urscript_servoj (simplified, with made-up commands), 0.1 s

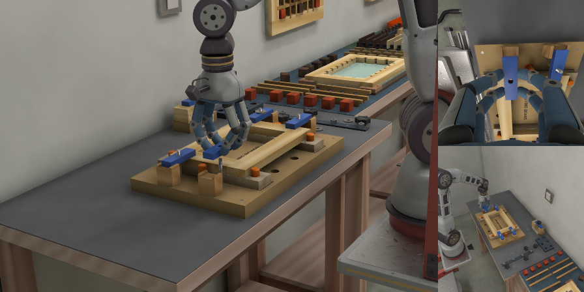R joints -29 6 122 0 52 29, 662 197 85, 0 0 -100, 100 0 0, 18, tips 19 -18 146, 18 17 146, -18 17 146, -18 -17 146. Torso joints 324. Base. Camera -60 1215 531, 55 -77 -34, -82 -57 -5
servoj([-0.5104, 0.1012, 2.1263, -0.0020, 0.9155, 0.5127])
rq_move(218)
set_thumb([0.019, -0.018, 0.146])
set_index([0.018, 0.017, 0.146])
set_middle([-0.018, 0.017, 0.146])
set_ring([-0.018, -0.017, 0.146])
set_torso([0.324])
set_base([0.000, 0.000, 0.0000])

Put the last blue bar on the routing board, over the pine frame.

servoj([-0.5229, 0.1048, 2.1299, -0.0032, 0.9085, 0.5252])
rq_move(247)
set_thumb([0.019, -0.002, 0.139])
set_index([0.018, -0.005, 0.137])
set_middle([-0.018, -0.004, 0.136])
set_ring([-0.018, 0.005, 0.136])
